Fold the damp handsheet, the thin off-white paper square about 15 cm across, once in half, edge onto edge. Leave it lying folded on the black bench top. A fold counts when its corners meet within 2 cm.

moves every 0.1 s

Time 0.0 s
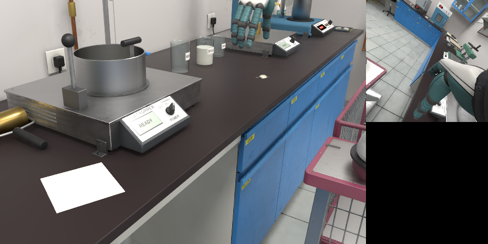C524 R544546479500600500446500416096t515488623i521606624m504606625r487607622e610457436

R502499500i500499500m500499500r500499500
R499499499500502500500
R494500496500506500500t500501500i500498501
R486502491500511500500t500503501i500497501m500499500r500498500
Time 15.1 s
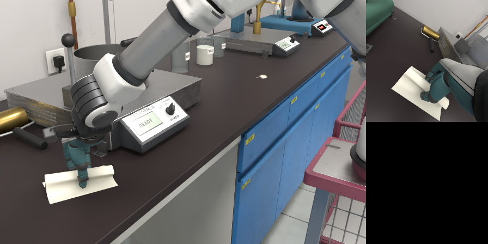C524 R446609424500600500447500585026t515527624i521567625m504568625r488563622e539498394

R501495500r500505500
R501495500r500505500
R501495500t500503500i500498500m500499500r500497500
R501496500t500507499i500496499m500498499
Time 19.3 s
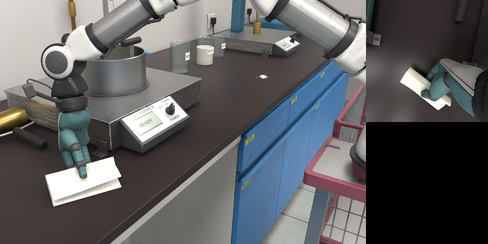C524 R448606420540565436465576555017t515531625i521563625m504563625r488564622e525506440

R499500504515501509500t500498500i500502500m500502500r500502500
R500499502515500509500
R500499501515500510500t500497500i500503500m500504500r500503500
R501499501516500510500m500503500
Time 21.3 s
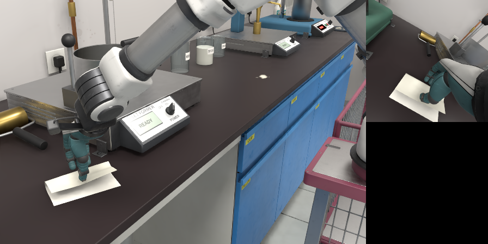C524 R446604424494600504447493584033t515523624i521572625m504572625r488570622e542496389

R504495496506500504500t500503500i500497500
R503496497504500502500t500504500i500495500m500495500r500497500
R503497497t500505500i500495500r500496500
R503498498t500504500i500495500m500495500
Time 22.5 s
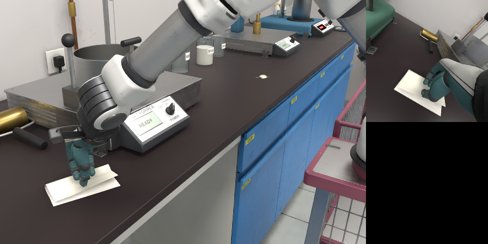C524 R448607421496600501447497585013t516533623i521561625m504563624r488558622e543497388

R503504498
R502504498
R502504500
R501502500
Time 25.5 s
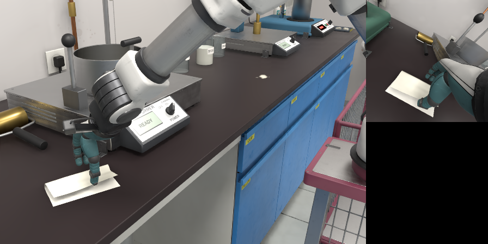C524 R451603424490599503447492584062t515508625i521585626m504586626r488586622e547495384

R502502500503500502500t500498500i500502500m500502500r500502500
R501506501506500504500t500497500i500503500m500503500r500503500
R501507500506500504500
R502506500506500504500t500499500i500501500m500501500r500501500e501517478
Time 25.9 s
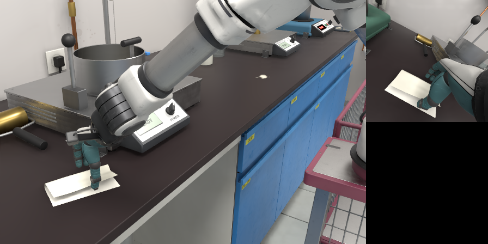C524 R451606424486599510448484584067t515506625i521588626m504588626r488588622e547500376

R502504499505500503500e502516480
R502502498504500503500t500503500i500497500m500497500r500497500e502514483
R502500498503500502500i500499500m500499500r500495500e502510487
R503501498502500501500t501505500i500498500m500498500e502508491
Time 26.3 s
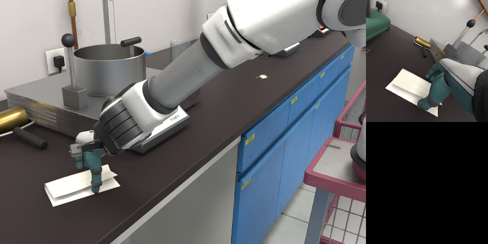C524 R451607424482597515448477582064t514507625i521586626m504586626r488586622e549505370

R503501498t501507500i500497500m500498500r500496500
R503502498t501505500i500498500r500497500
R502502498t501506500i500496500m500496500r500496500
R503502498r500496500
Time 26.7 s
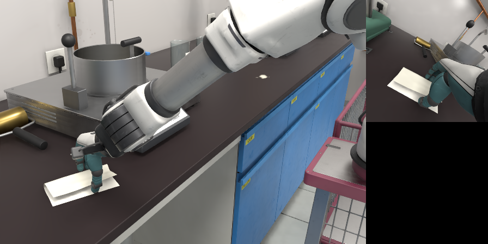C524 R452607423482597516448477582056t515513624i521584626m504584626r488581622e550505368

R503502499500501500500t501505499i500496499m500496499r500496500
R502502499499501500500t501505499i500495499m500495499r500496500
Rt500505500r500496500
R501500500500500500500t500504500i500496500m500496500r500496500
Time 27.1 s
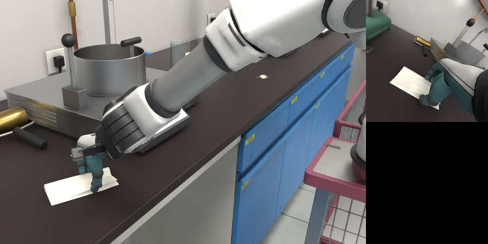C524 R452608422482597515449478583044t515519623i521578625m504579625r488576622e550505369

Rt500504500i500497500m500496500r500496500
Ri500497500m500496500
Rt500501500r500497500
Rt500501500i500498500m500497500r500497500
hold
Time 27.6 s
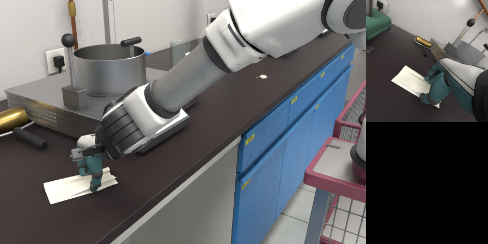C524 R452608422482597515449478583037t516522623i521574625m504574625r488571622e550505369

Rt500500501
R501498501497500498500t500498500i500501500m499500500r500501500
R501496502493500496500t499495501i500503501m500503501r500506500
R501495502491500495500t499493500i500504500m500504500r500508500
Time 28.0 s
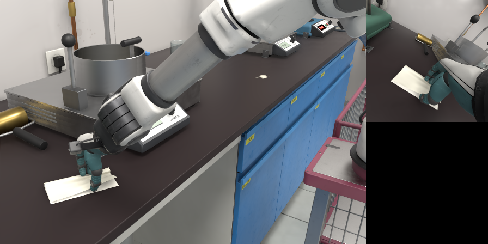C524 R452608422486599509448485584041t515520624i521576625m504575625r488574622e548502374

R502494500491500494500t500493500i500505500m500506500r500509500
R502495499490500494500t500495500
R501495499491500495500
R501495501494500497500
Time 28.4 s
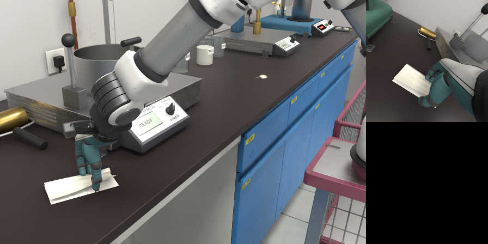C524 R453607421495600496447501585051t515514624i521580625m504580625r488581622e545493389

R501497500
hold
hold
Rt500502500i500499500m500499500r500498500
R501498502498500498500t500505500r500494500
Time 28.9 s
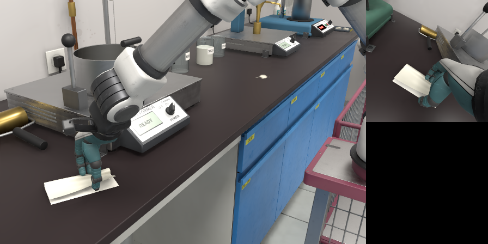C524 R453606421495600495447502585051t515514624i521580625m504580625r488580622e545493391

R500497503495500497500t500507500i500497500m500498500
R499496504495500498500t500502500i500499500m500499500
R499496503497500499500t500505500i500497500m500498500r500497499
R500498503497500499500t500502500i500496500m500495500
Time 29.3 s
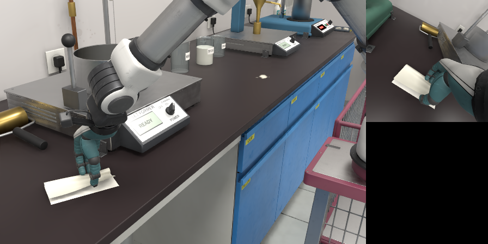C524 R452606422499599489447509585044t515519624i521577625m504578625r488575622e543491398

R500498503498500499500t500503500i500496500r500496500
R499498503499500499500t500503500i500496500m500495500
R500498503t500503500i500496500m500495500r500496500
R500499503t500503500i500496500m500495500r500497500
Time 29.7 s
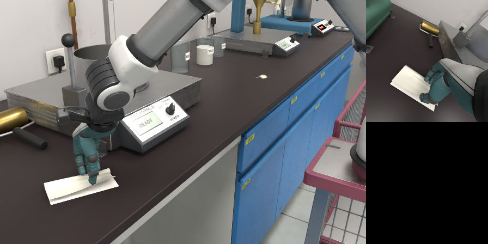C524 R451606423500599487448511584034t515523624i521572625m504572625r488571622e542491401

R500499502502500501500t500504500i500496500m500495500r500495500
R500500502504500503500i500496500m500495500
R501500501506500504500t500504500i500496500m500495500r500495500
R501500501509500505500t500504500i500496500m500495500
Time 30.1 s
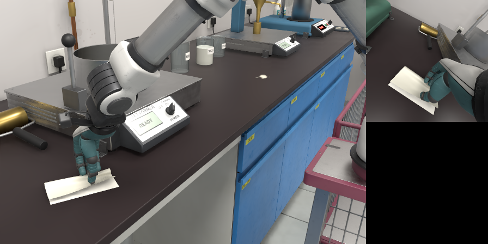C524 R451607424497600492447505585025t515527624i521567625m504566625r488565622e543492396

R501500501511500506500t500504500i500496500m500496500r500497500
R502501500512500507500t500504500i500496500
R502501499512500508500t500503499i500499500r500496500
Rt500507498i500497499m500498499r500495500
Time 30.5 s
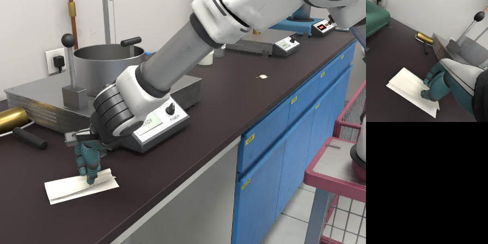C524 R450608425486599509448485584016t515531624i521563625m504562625r488562622e546501377

R501500500
R501500501497500498500t500502500i500499500m500499500r500499500
R502500499494500497500t500494501i500504501m500505501r500506500
R501499500493500496500t499490502i500507501m500507501r500510500
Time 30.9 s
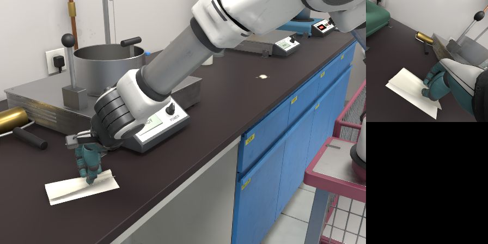C524 R451608425488599506448488584012t515535623i521562625m504561625r488560622e546500380

R501499500494500496500t500490501i500507500m500507500r500510500
R502499500494500497500t500492500i500506500m500507500r500507500
R502499499495500497500t500496500i500505500
R501498500496500498500t500498500i500502500
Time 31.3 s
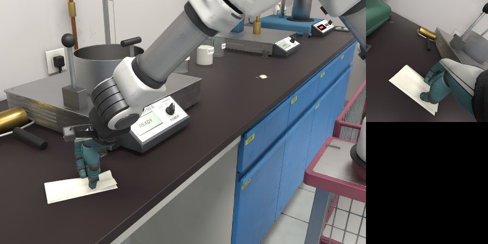C524 R451609424493600498447498585031t515524624i521570625m504570625r488570622e543496388

hold
Rm500499500
hold
Rt500498500i500501500m500501500r500502500
R502500500498500499500
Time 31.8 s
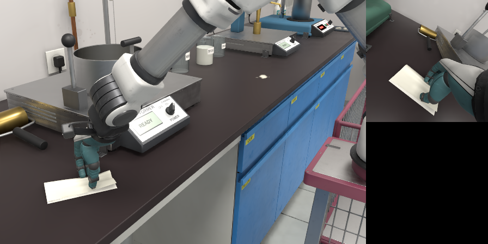C524 R451609424494600496447500585033t515523624i521571625m504571625r488571622e543495390

R502500500496500498500t500498500i500502500m500503500r500502500
R501500500497500498500
R502500499t500499500r500501500
R502501499503500502500m500502501e500504492
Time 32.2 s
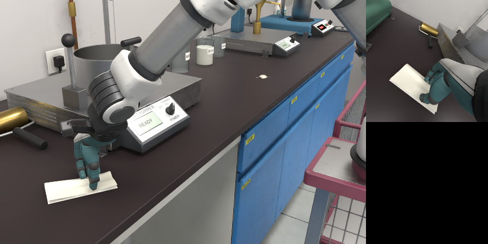C524 R451609424496600493447503585036t515521624i521573625m504572624r488573622e542494394

R502501499505500504500e502508482
R502497499
R502492500501500500500t500502500i500497500m500498501r500497500
R502488501500501499500t500504500i500499500m501500500r500495500
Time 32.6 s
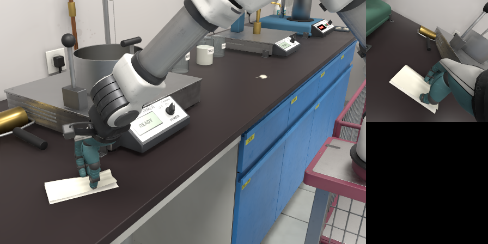C524 R451608424494600497448499585035t515522624i521571625m504572625r488572622e544495390

R504485501499502500500t501509499i500497500m500498500
R506486502499503500500t501512498i500495499m500497499r500496500
R507488504500505500500t500506499i500496500
R507492505500505500500t499500501i500497500m500495500r500497500
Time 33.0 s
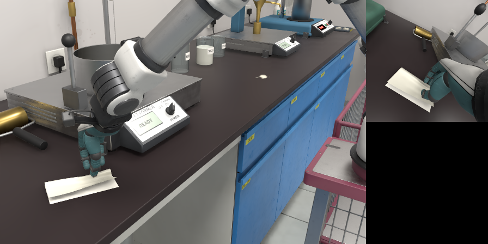C524 R453603425494600497453500588021t516532623i521567625m504569625r488567622e546491391

R507496506500505500500t499498502i500498501r500495500
R507499505500504500500t500500502i500497501m500496501
R506501504500503500500t500502500i500496500m500496500
R504500503500502500500i500499500m500499500
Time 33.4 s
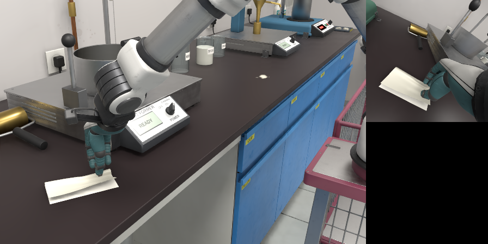C524 R456603427494600497457500590018t515531625i521564625m504564625r488562622e547491391

R502499501t500507498i500496499m500498499
Rt500499500i501500500m499500500
Rt500503499i500498499m500499499
R501499501501500501500t500500501i500497501m500496501r500498500
R503503501506498504500t500499500i499500500m501500500
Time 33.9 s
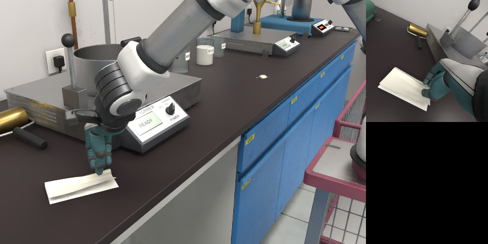C524 R456604427492600499458498591012t515534624i521561626m504562625r488561622e547491390

R504507501511497507500t500503499i500498499m500499500r500498500
R504508500512498507500t500501500i500498500m500499500
R503507499511499506500t500505499i500497500m500497500r500501500
R502505500503500502500t500499500i500501500m500500501
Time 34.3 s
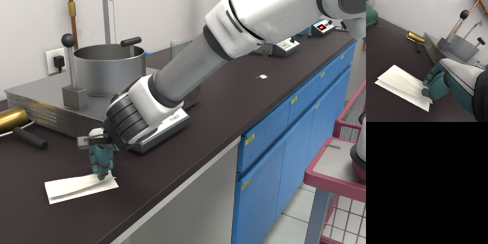C524 R456608427484598514456480587008t515537623i521559625m504561625r488561622e549502373

R501503501494500497500t500502500i500500499m500499500
R500502503487500494500t500499500i500501500m500501500
R501500501485500493500t500496501i500503501m500502500r500502500
R501499502487500494500t500493501i500504501m500503500r500503500
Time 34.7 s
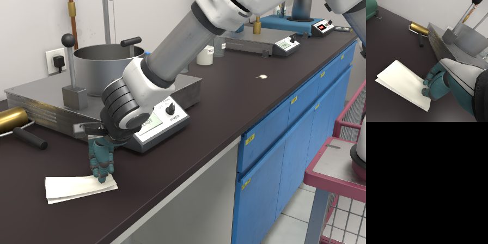C524 R456609427492600497455500589011t515535624i521561625m504562625r488562622e545495387

R501500501491499496500m500503500
R502501499499500500500i500502500
R502501498507500504500i500502500m500503501
R502497497
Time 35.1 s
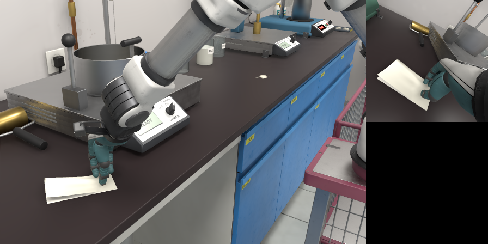C524 R457609427491600498455498589018t515531624i521564625m504564625r488564622e545494388

R501493500
R500488501499500500500e502492511
R497484498498500499500t500501500r500497500
R489484496t500505499i500497500m500498500r500495500
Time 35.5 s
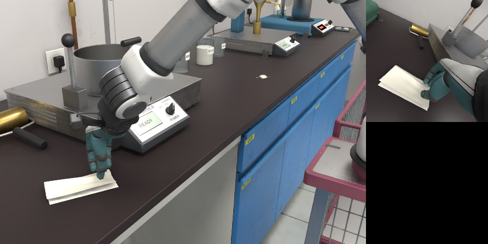C524 R455605427492600496455500589019t515530624i521564625m504565625r488563622e546491391

R480488492t501509498i500495499m500497499
R471492488t500502500i500499500m500499500
R465495486t500504499i500498499m500499499r500502500
R468499485t499495501i500501500m500499500
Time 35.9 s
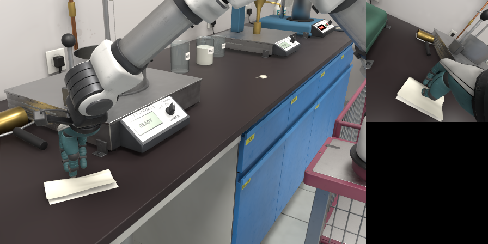C524 R441602421493600496455500589011t515536623i521561625m504563625r488561622e541496393

R475500488
R484501493i500501501m500499501
R493501497
R498500498
